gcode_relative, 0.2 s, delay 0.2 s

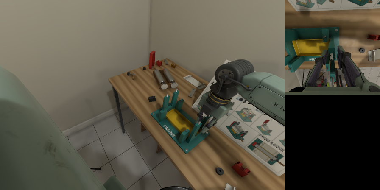R 598 51 916, -2 0 -100, -30 -95 0, 29. Base. Head 41 44. Camera 218 54 1354, 55 47 -69, 65 -76 0

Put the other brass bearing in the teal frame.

G91 G1 X34.7 Y-7.8 Z21.6 A0.1 B-0.7 C-7.2 S42.0
